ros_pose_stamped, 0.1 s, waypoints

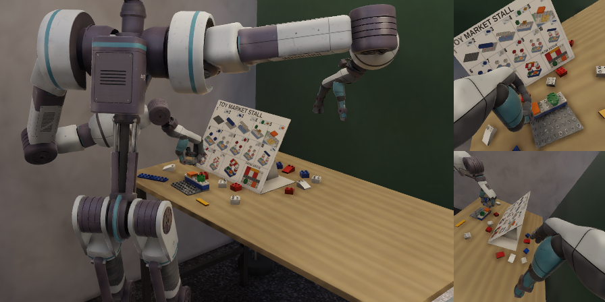R 425 -594 318, -10 8 -99, 78 63 -3, 119, tips 21 -14 152, 29 130 154, 6 128 154. L 457 -79 77, -10 -6 -99, -71 71 3, 0, tips 23 -49 132, 28 -66 135, 9 -55 83. Base. Camera -1552 -538 826, 94 15 -32, 16 -99 0
right_pose: {position: {x: 0.4250, y: -0.5936, z: 0.3176}, orientation: {x: -0.432, y: -0.900, z: -0.015, w: 0.062}}
right_gripper: {position: 0.1190}
right_thumb: {thumb_x: 0.0213, thumb_y: -0.0135, thumb_z: 0.1519}
right_index: {index_x: 0.0293, index_y: 0.1296, index_z: 0.1535}
right_middle: {middle_x: 0.0058, middle_y: 0.1276, middle_z: 0.1544}
left_pose: {position: {x: 0.4574, y: -0.0790, z: 0.0765}, orientation: {x: 0.383, y: -0.922, z: 0.009, w: 0.058}}
left_gripper: {position: 0.0000}
left_thumb: {thumb_x: 0.0231, thumb_y: -0.0491, thumb_z: 0.1325}
left_index: {index_x: 0.0281, index_y: -0.0655, index_z: 0.1352}
left_middle: {middle_x: 0.0088, middle_y: -0.0547, middle_z: 0.0827}
base: {forward: 0.0000, left: 0.0000, turn_left: 0.000}

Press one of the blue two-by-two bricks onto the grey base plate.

right_pose: {position: {x: 0.4251, y: -0.5938, z: 0.3186}, orientation: {x: -0.433, y: -0.899, z: -0.015, w: 0.062}}
right_gripper: {position: 0.0908}
right_thumb: {thumb_x: 0.0212, thumb_y: -0.0135, thumb_z: 0.1519}
right_index: {index_x: 0.0227, index_y: 0.1296, index_z: 0.1531}
right_middle: {middle_x: 0.0073, middle_y: 0.0633, middle_z: 0.1188}
left_pose: {position: {x: 0.4574, y: -0.0789, z: 0.0769}, orientation: {x: 0.385, y: -0.921, z: 0.012, w: 0.062}}
left_thumb: {thumb_x: 0.0237, thumb_y: -0.0505, thumb_z: 0.1318}
left_index: {index_x: 0.0283, index_y: -0.0643, index_z: 0.1345}
left_middle: {middle_x: 0.0088, middle_y: -0.0549, middle_z: 0.0847}
base: {forward: -0.0001, left: -0.0003, turn_left: 0.000}
